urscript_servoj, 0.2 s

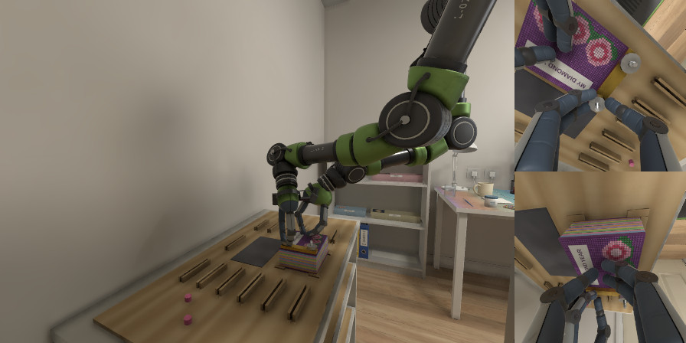R joints -35 -8 88 -27 -29 -119, 450 45 88, 18 39 -90, -98 4 -18, 4, tips 0 -11 145, 12 10 147, -12 10 146. L joints -19 13 70 -27 -113 -44, 476 134 90, 0 0 -100, -52 86 0, 15, tips 0 15 143, 12 -14 144, -12 -20 146. Torso joints 806. Base. Camera 241 731 357, 48 -87 -11, -88 -48 -3
servoj([-0.6109, -0.1403, 1.5390, -0.4705, -0.5009, -2.0692]) # right
rq_move(247) # right
set_thumb([0.000, -0.011, 0.145]) # right
set_index([0.012, 0.010, 0.147]) # right
set_middle([-0.012, 0.010, 0.146]) # right
servoj([-0.3264, 0.2289, 1.2222, -0.4661, -1.9798, -0.7734]) # left
rq_move(225) # left
set_thumb([0.000, 0.015, 0.143]) # left
set_index([0.012, -0.014, 0.144]) # left
set_middle([-0.012, -0.020, 0.146]) # left
set_torso([0.806])
set_base([0.000, 0.000, 0.0000])

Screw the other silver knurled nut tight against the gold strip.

servoj([-0.6089, -0.1377, 1.5163, -0.4796, -0.4888, -2.0593]) # right
rq_move(230) # right
set_thumb([0.000, -0.011, 0.146]) # right
set_index([0.012, 0.027, 0.152]) # right
set_middle([-0.012, 0.010, 0.147]) # right
servoj([-0.3296, 0.2258, 1.2234, -0.4729, -1.9727, -0.7868]) # left
rq_move(255) # left
set_thumb([0.000, 0.005, 0.139]) # left
set_index([0.012, -0.008, 0.143]) # left
set_middle([-0.012, -0.006, 0.142]) # left
set_base([0.000, 0.000, -0.0002])
